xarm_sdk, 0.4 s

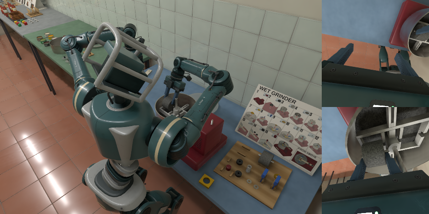R 390 38 217, -39 8 -92, -19 -98 0, 50. L 360 249 353, -1 0 -100, -18 -98 0, 110. Base. Camera -360 -504 952, 59 48 -65, 60 -80 -4
right.set_servo_cartesian([389.7, 37.9, 217.2, -179.8, 23.4, -11.0])
right.set_gripper_position(384)
left.set_servo_cartesian([360.0, 248.8, 353.3, -179.9, 0.4, -10.3])
left.set_gripper_position(850)
base.move(0.0, 0.0, 0.0)

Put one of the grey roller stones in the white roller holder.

right.set_servo_cartesian([389.7, 37.8, 211.7, -179.8, 23.4, -11.0])
right.set_gripper_position(307)
left.set_servo_cartesian([359.7, 249.0, 353.3, -179.9, 0.4, -10.3])
base.move(0.0, -0.1, 0.0)
